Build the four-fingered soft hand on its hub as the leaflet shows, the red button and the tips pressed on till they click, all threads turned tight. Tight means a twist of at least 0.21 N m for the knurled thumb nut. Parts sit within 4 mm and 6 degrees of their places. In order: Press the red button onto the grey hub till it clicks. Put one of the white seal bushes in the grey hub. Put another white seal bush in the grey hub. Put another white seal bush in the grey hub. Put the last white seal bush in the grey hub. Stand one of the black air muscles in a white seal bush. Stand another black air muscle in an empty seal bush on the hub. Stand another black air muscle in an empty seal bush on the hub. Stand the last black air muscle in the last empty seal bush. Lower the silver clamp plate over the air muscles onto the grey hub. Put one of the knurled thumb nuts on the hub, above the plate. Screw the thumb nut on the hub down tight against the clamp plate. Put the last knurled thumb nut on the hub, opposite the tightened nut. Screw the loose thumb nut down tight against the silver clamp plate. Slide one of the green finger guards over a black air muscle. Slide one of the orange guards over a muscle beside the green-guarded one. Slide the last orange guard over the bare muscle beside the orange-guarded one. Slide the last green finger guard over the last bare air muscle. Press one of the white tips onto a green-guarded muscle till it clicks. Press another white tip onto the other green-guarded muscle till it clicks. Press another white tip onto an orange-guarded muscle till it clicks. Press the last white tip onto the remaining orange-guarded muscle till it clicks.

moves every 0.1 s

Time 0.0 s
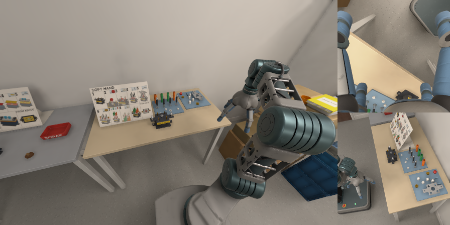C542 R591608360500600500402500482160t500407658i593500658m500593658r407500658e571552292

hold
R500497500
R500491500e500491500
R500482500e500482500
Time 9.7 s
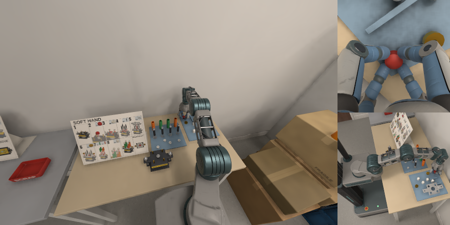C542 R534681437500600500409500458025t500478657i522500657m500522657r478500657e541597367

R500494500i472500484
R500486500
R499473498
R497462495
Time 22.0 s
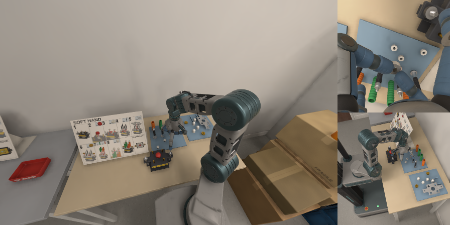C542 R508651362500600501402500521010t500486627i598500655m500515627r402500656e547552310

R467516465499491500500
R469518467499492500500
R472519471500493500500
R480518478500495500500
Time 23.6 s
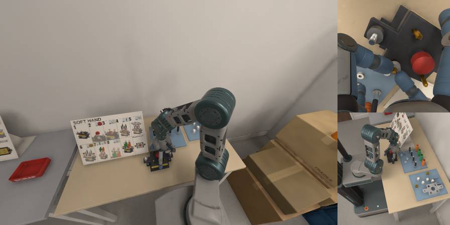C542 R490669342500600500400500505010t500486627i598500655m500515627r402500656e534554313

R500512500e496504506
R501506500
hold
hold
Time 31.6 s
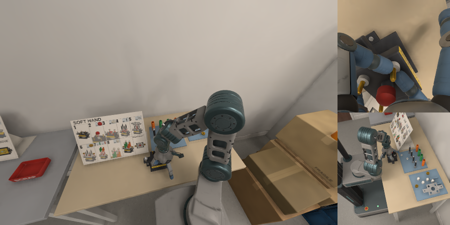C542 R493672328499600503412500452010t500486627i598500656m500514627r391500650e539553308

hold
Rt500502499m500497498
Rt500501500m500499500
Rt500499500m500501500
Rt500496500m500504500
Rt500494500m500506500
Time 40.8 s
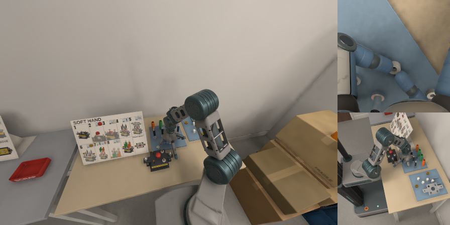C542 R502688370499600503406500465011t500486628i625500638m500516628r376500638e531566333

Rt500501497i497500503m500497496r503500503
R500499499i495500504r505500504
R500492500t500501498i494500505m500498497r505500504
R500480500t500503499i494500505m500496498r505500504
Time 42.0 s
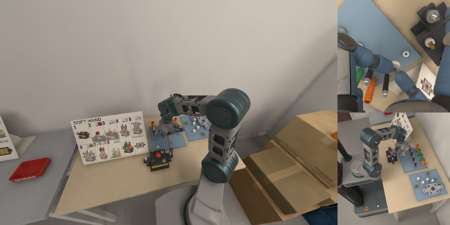C542 R496652358499600504403500475011t500485628i605500652m500515628r395500652e544553311

R476501454499512500500i493500504r507500504
R474511453499512500500
R474516454499512500500
R477518457499511500500
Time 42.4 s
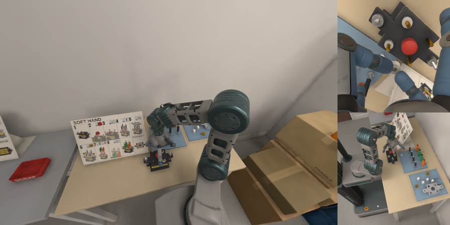C542 R487654341500600504400500490011t500485628i599500655m500515628r401500655e541552308

R480519461499509500500
R484518470499507500500
R490514481499504501500
R496509491499502501500
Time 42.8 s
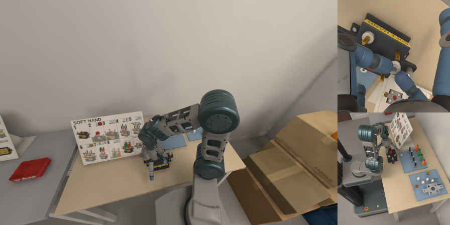C542 R479662325500600504400500504011t500485628i599500656m500515628r402500656e534553308

hold
hold
hold
R499503501
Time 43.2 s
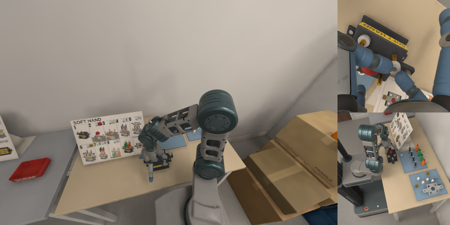C542 R479663324500600503400500504011t500485628i598500656m500515628r402500656e533553308

R499505501e498503502
R500507500e496503501
R501508500e496502502
R500511500e493502502
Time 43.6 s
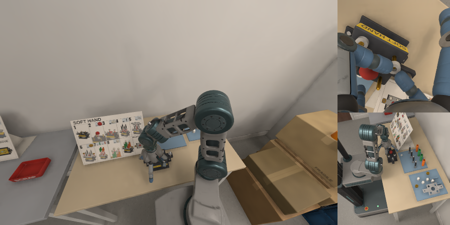C542 R479666325500600503400500504011t500485628i598500656m500515628r402500656e531553309

R500514500e491503503
R500514500e490503503
R500512500e492503503
R500507500e495502501
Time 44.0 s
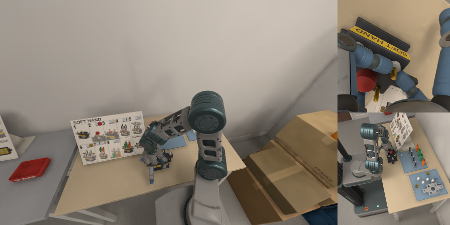C542 R479672325500600503400500504011t500485628i598500656m500515628r402500656e528555310

Re498500500
hold
hold
Rt500503497i499500500m500495495r501500500
Rt500501499m500498498
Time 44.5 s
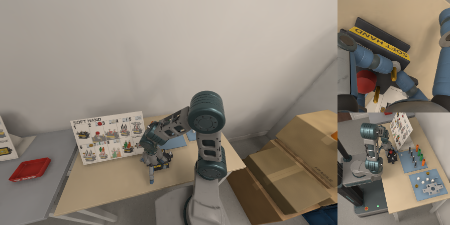C542 R479672325500600503400500504011t500485628i598500656m500515628r402500656e527555310

Rt500499500i501500500m500501500r499500500
Rt500497500i501500500m500504500r499500500
Rt500494500m500506500
Rt500490500i512500493m500509500r488500493
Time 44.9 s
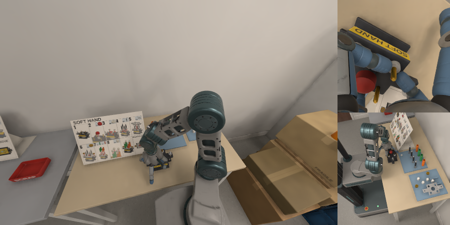C542 R479672325500600503400500504017t500482628i599500656m500518627r401500656e527555310

Ri515500491r482500488
Rt500496500i515500491r482500488
Rt500499500i514500490r486500490
Ri511500491r491500493
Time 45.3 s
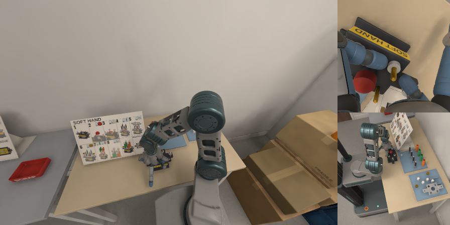C542 R479672325500600503400500504031t500475628i615500646m500525628r383500644e527555310

R500499500r493500495
R500493500i505500495
R501486501500499500500i503500497
R504478505500495498500r499500499
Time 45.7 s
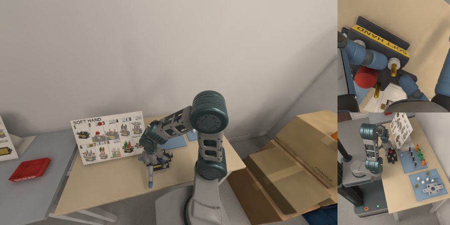C542 R479670325500600503400500504031t500475628i622500640m500525628r377500639e530554309

R507475509500489497500
R509480513500484496500
R511487515499482495500
R511492516499481495500
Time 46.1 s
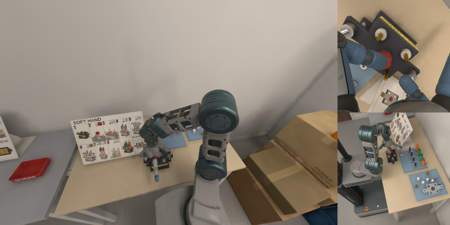C542 R482660330504600503402505483031t500475628i624500638m500525628r376500638e535553309

R511495516499481495500
R512497515499482495500
R512498515498482495500
R512498516498481495500
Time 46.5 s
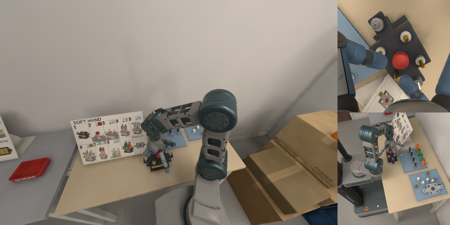C542 R488659336511599502411510456031t500475628i624500638m500525628r376500638e535553310

R511499516498481495500
R511499516498481495500
R512498516498481496500
R512498516497482496500
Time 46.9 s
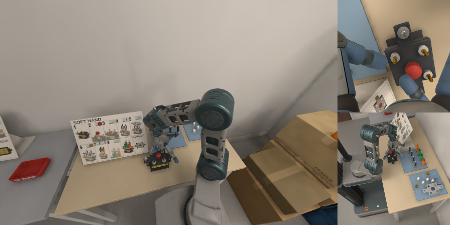C542 R493658343516599502428513432031t500475628i624500638m500525628r376500638e534554311

R512498515497482495500
R511499515497481495500
R511498515497481495500
R512498516496482495500
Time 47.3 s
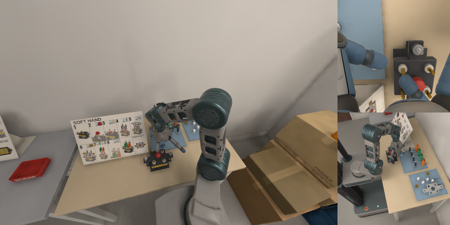C542 R498657350522597502450513414031t500475628i624500638m500525628r376500638e532554314

R512498516496482495500
R511499516496482496500
R512500515495482496500
R512501516495482495500
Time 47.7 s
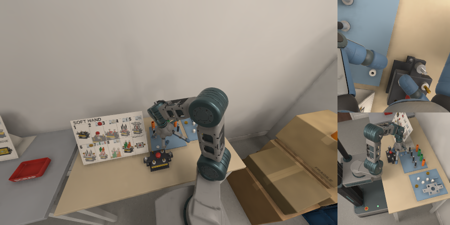C542 R503657357527596502476509403031t500475628i624500638m500525628r376500638e530555317

R512504516495482495500
R510509514495483496500
R510514512495485496500
R506516509497490497500
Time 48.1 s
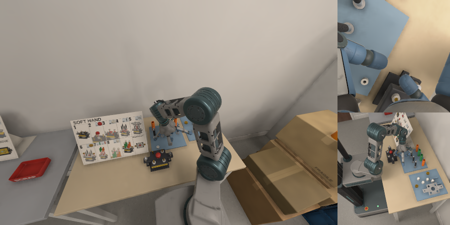C542 R508660363533594501500501400031t500475628i624500638m500525628r376500638e527558321

R502515505499495499500
R501509501
hold
hold
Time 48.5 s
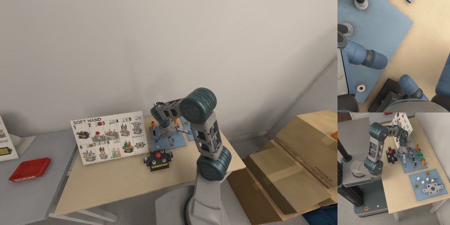C542 R508664364534594501505500400031t500475628i624500638m500525628r376500638e525559323

hold
R501499498
R503501497
R505509494
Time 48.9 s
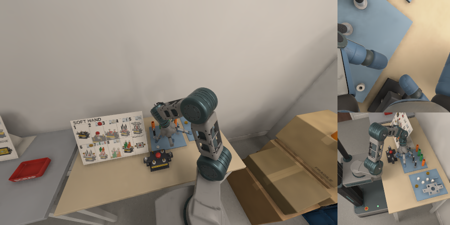C542 R509664363534594502505500400031t500475628i624500638m500525628r376500638e525559322

R505517493
R504517494
R503513496
R502511498
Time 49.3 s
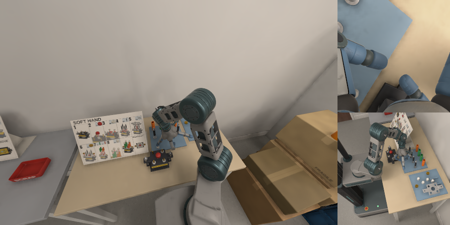C542 R511671361534594502505500400031t500475628i624500638m500525628r376500638e524560323

R501511499e498506504
R499509500e499506503
R500507500
hold
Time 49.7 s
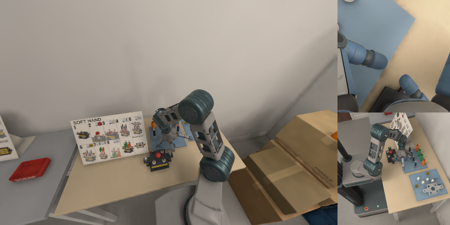C542 R511675361534594502505500400031t500475628i624500638m500525628r376500638e523562325

R501502500
R504502501
R508501503
R513501504r501500500
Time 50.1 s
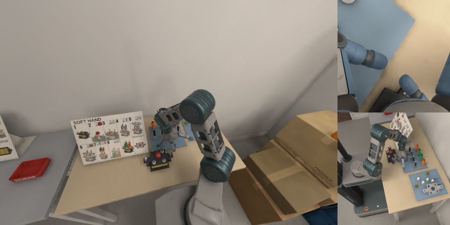C542 R512675361533594502505500400031t500475628i624500638m500525628r374500637e525562325

R517501505
R519501505r502500502
R519500506
R519500506r503500503
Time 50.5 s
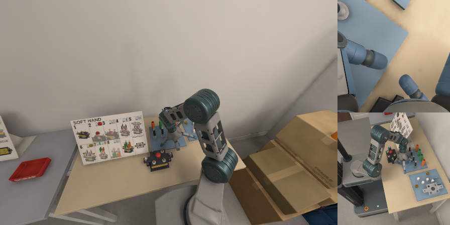C542 R519675364533594501505500400031t500475628i624500638m500525628r373500635e529561325

R519501506r504500503
R518501505r504500503
R518500505
R518500505
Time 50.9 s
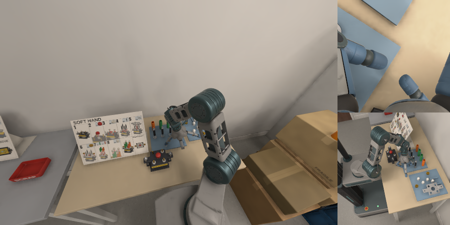C542 R527675366533594501505500400031t500475628i624500638m500525628r374500636e533561326

R518501505r504500504
R515501505
R511500504r504500504
R506494502
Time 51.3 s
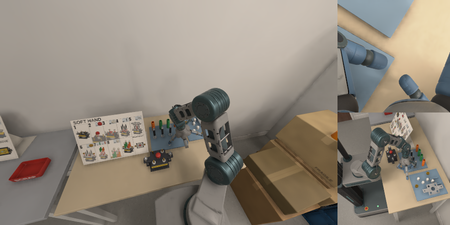C542 R533675368533594501505500400031t500475628i624500638m500525628r374500636e536561326

R502489501r505500505
R499490499501502499500r502500502
R497496498502504501500r499500499
R496499496503508502500r498500498
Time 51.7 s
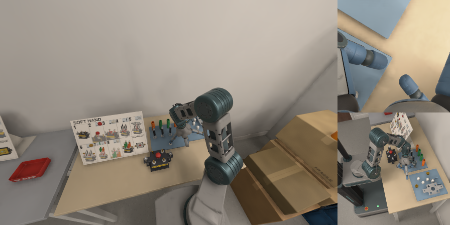C542 R533672368533594502503501400031t500475628i624500638m500525628r378500640e538559324

R495499493504513504500r498500498
R494499492505516505500
R494500492505517506500
R493500492505517506500
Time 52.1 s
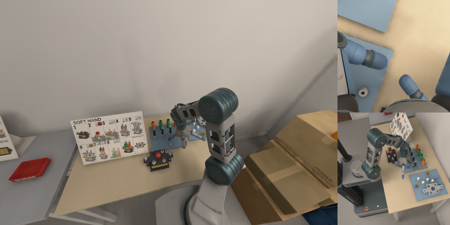C542 R531671365528596502483507402031t500475628i624500638m500525628r376500638e540558321

R491500492505518506500
R489501495504518506500
R488504497503518506500
R485506500503518506500
